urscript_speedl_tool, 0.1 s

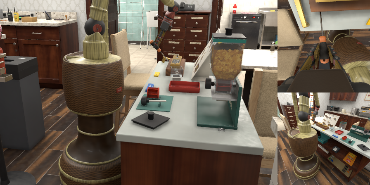R 122 336 1988, -41 91 8, -19 0 -98, 32. Base. Camera 1241, 0 33 94, 100 0 0

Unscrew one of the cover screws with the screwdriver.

speedl(in_tool([0.086, 0.006, -0.116, 0.03, 0.63, 0.00]), a=5)
rq_move(254)
set_base([0.000, 0.000, 0.00])
